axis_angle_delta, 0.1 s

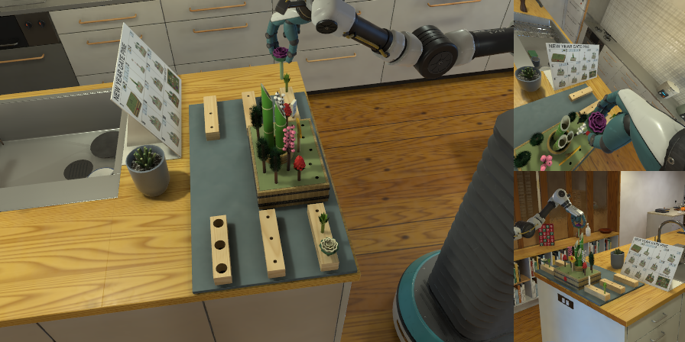R 659 -353 409, 13 5 -99, 32 -95 0, 39, tips 15 19 124, 24 74 125, 6 73 125, -10 42 59, -22 41 53. Base. Camera 979 574 1054, -16 -65 -74, -95 30 -6

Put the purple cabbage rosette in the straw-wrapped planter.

position: 0.0 0.2 0.0; rotation: -0.86 -0.46 0.24 0.1; gripper: 2.4; thumb: 0.2 0.6 0.0; index: -0.1 -0.4 -0.1; middle: 0.0 -0.2 -0.1; ring: 0.0 0.0 0.0; little: 0.1 -0.1 0.0
base: 1.3 6.1 -4.0
